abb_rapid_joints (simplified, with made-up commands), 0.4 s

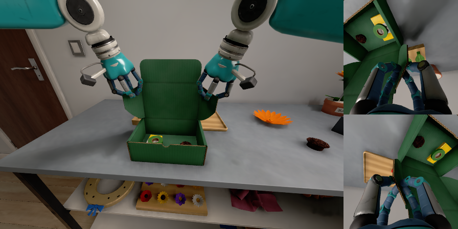R joints 69 29 -54 90 62 -84 -6, 535 -49 183, 30 23 -93, 24 92 30, 15, tips 0 -16 121, 7 0 118, 0 12 120, -9 0 118. L joints 67 57 -61 107 71 -74 -2, 517 198 185, 34 -18 -92, -36 88 -31, 14, tips 0 15 122, 7 0 118, 0 -12 120, -9 0 118. Torso joints 480. Base. Head 8 27. Camera 167 14 303, 88 13 -46, 15 -99 0
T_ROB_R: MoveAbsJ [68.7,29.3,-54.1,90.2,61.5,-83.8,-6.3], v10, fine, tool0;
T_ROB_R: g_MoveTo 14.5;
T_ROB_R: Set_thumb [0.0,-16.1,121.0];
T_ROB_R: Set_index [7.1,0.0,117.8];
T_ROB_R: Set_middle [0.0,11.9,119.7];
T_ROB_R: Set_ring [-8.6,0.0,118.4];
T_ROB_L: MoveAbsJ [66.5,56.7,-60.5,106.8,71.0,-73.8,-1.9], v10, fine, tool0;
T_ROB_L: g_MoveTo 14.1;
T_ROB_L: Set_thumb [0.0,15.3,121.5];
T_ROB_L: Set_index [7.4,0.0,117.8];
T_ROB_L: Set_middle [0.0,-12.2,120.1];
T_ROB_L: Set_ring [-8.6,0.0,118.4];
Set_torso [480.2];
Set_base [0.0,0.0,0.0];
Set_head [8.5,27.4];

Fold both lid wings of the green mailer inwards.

T_ROB_R: MoveAbsJ [68.9,25.7,-55.8,93.1,52.6,-88.9,14.7], v50, fine, tool0;
T_ROB_R: g_MoveTo 0.4;
T_ROB_R: Set_thumb [0.0,-11.1,119.1];
T_ROB_R: Set_index [4.3,0.0,117.1];
T_ROB_R: Set_middle [0.0,5.1,116.8];
T_ROB_R: Set_ring [-4.1,0.0,117.1];
T_ROB_L: MoveAbsJ [67.7,53.5,-62.5,111.0,61.9,-79.4,21.9], v50, fine, tool0;
T_ROB_L: g_MoveTo 0.0;
T_ROB_L: Set_thumb [0.0,9.4,119.1];
T_ROB_L: Set_index [4.8,0.0,117.5];
T_ROB_L: Set_middle [0.0,-4.6,117.2];
T_ROB_L: Set_ring [-4.5,0.0,117.4];
Set_head [8.4,27.4];
